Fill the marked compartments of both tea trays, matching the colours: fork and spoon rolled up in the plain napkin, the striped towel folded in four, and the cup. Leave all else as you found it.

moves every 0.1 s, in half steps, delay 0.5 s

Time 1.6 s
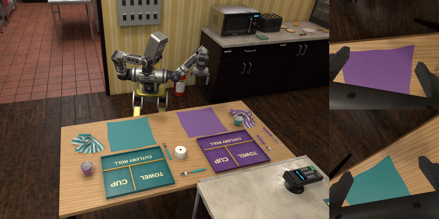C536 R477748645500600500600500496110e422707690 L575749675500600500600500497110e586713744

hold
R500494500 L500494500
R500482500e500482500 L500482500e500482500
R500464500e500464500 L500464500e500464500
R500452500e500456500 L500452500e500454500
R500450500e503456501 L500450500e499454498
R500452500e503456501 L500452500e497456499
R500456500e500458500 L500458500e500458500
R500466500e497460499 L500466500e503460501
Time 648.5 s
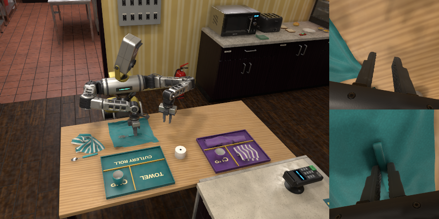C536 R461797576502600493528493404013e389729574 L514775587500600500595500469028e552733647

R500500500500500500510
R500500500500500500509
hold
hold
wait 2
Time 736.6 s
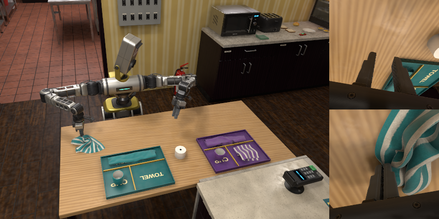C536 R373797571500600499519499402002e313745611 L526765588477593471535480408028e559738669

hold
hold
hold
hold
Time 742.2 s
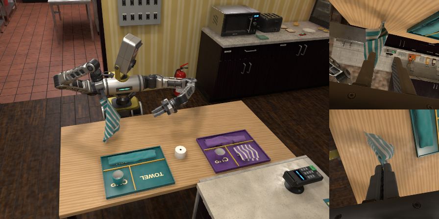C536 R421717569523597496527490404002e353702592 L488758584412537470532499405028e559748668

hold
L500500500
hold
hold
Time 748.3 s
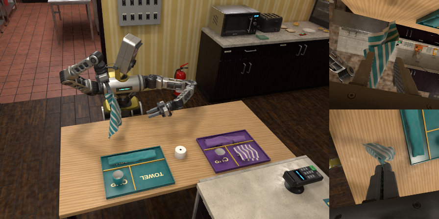C536 R427707568527596494526487404002e359698593 L481758583408528472529500404034e559750665

R500500500500512500500 L486496496500496500500e499510494
R500500500500518500500 L484496495501494502500e499506498
R502500499500522500500 L478492494500492500500
R500498500499522498500 L475492493502492499500
R500500500500522500500 L477494492502492499500
R500500500500522500500 L478492494500492500500
R502500499500522500500 L478492494499492498500
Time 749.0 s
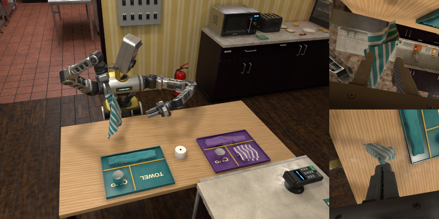C536 R427708568526596493519487403002e359698594 L479758582409528470531500405034e559751664

R500500500500522500500 L478492494499492498500
R500500500500522500500 L476494495500492500500
R500500500500522500500 L476494495502492499500
R500500500500522500500 L478492494502492499500
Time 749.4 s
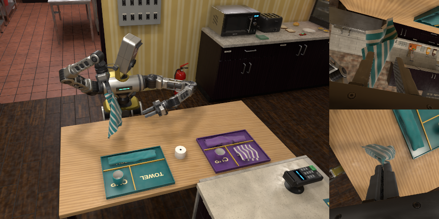C536 R427707568525596488501487401002e359696595 L474756581411528464537500407034e558750662

R500500500500522500500 L480492493500492500500
R500500500500522500500 L478492494500492500500
R500500500500522500500 L475492493500492500500
R498500501500522500500 L477492492500492500500
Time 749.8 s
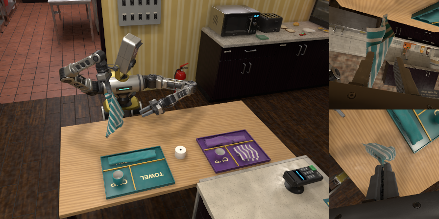C536 R427707568523596484486487402002e359695596 L469754579413529460542500409034e558748660

R500500500500522500500 L478492494500492500500
R500498500500522500500e505490513 L478492494502492499500
R500498500500522500500 L478494494501492497500e490460487
R499500503498522501500 L478494494499492498500
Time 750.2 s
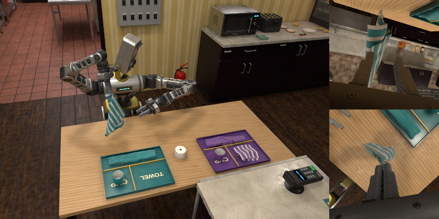C536 R427708568520596481470487405002e359694598 L465752578416529455547500412034e557745657

R498500501498520501500 L481492495500492500500
R500500500500514500500 L486494496
R500500500500508500500 L492496498500498500500
R500500500500504500500 L497500499500498500500
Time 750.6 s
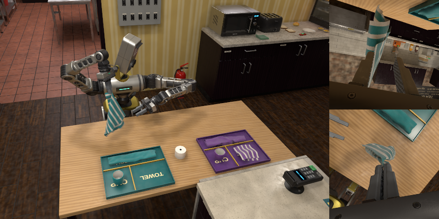C536 R427707568516596478453488413002e360692600 L459751576419530449553500415034e556738654

R500500500
hold
hold
hold
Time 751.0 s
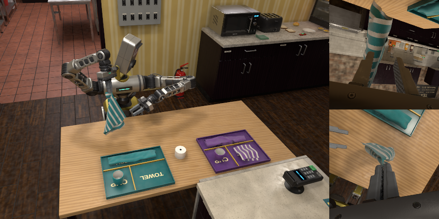C536 R427707568513596476444487418002e361691601 L456750575421530447556500417034e554733652

hold
hold
hold
hold
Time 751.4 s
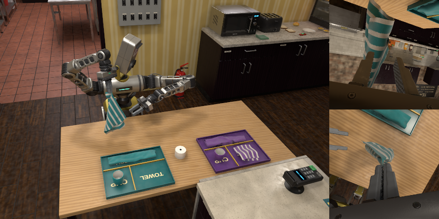C536 R427707568513596475443487419002e361691601 L456749575422530446557500418034e554732652

hold
hold
hold
hold
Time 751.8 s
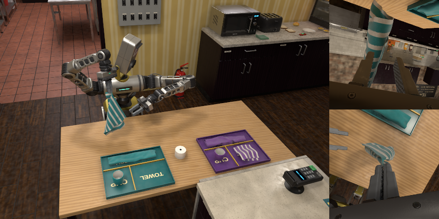C536 R427707568513596475443487419002e361691601 L456749575422530446557500418034e554732652

hold
hold
hold
hold
hold
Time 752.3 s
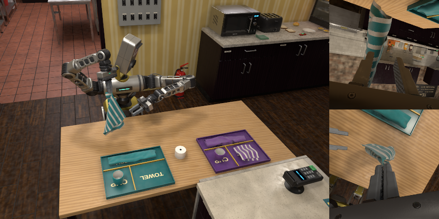C536 R427707568513596475443487419002e361691601 L456749575422530446557500418034e554732652

hold
hold
hold
hold
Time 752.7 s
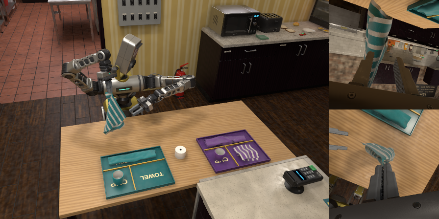C536 R427707568513596475443487419002e361691601 L456749575422530446557500418034e554732652

hold
hold
hold
hold
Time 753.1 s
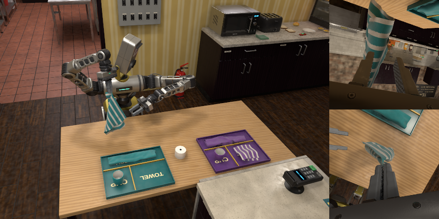C536 R427707568513596475443487419002e361691601 L456749575422530446557500418034e554732652

hold
hold
hold
hold
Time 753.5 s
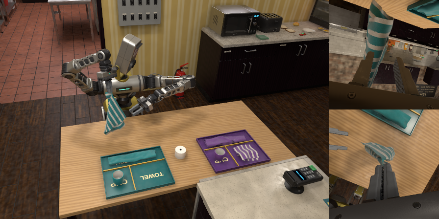C536 R427707568513596475443487419002e361691601 L456749575422530446557500418034e554732652

L496502497
L490504494500500500496
L485506490
L479508487500500500497
L475510484
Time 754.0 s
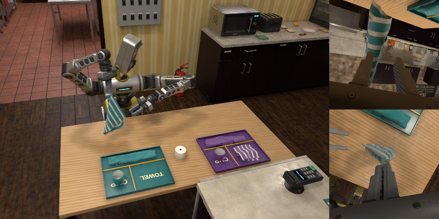C536 R427707568513596475443487419002e361691601 L456749575422530446557500418034e554732652

L474510482499500498497
L473512481e468452472
L471512482e462442473
L474510482e474478471
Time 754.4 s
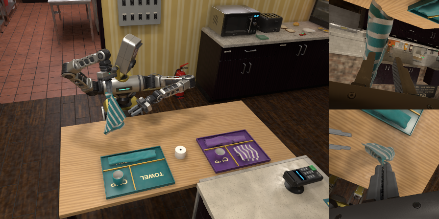C536 R427707568513596475443487419002e361691601 L452751573421530446557500418027e552730648

L478510485502498499496e492522470
L486508487e498532476
L492504491
L495500496
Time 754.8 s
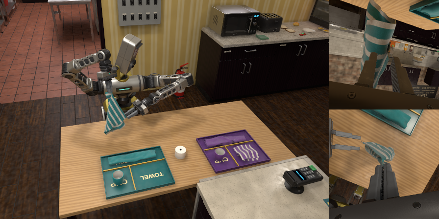C536 R427707568513596475443487419002e361691601 L447753569422531446557500418024e545721642

hold
hold
hold
hold
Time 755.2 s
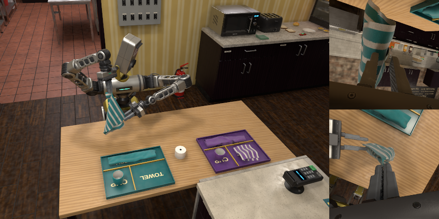C536 R427708568513596476443487419002e361691601 L443755566422531446557500418020e544724637

hold
hold
hold
hold
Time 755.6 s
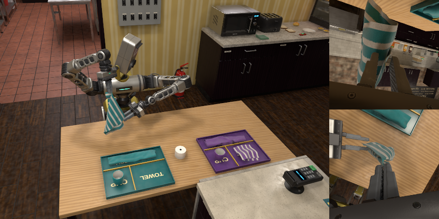C536 R427707568513596475443487419002e361691601 L443755566422531446557500418020e544725637

hold
L500500500500500500495
hold
hold
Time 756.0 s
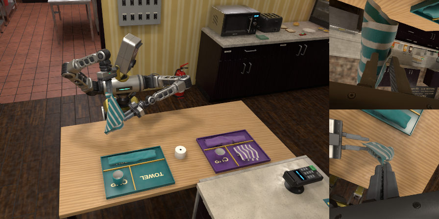C536 R427707568513596475443487419002e361691601 L443755566422531446557500418020e544725637

hold
L500500500500500500495
hold
L500500500500500500497
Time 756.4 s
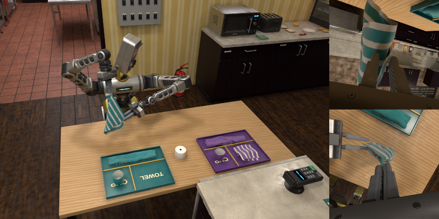C536 R427707568513596475443487419002e361691601 L443755566422531446557500418015e544725637

hold
L500500500500500500497
hold
hold
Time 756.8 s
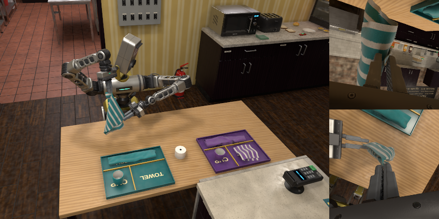C536 R427707568513596475443487419002e361691601 L443755566422531446557500418010e544725637

hold
hold
L500500500500500500504
hold
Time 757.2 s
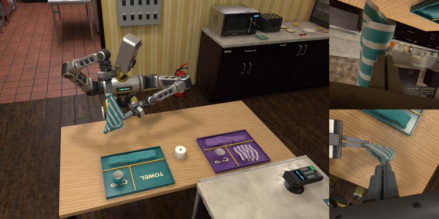C536 R427707568513596475443487419002e361691601 L443755566422531446557500418002e544725637

hold
hold
hold
hold
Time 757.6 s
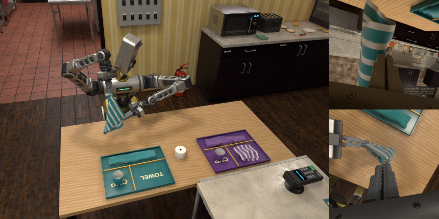C536 R427707568513596475443487419002e361691601 L443755566422531446557500418002e544725637

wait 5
R500500500500498500500 L504498503501502497500e498486505
R501500497502494499500 L511494503503502496500e498478513
R503500496503486501500 L520488503505504493500e511510512
R502500495503482501500 L528482505508506489500e523538512
R504500495504480500500 L533480509508508486500
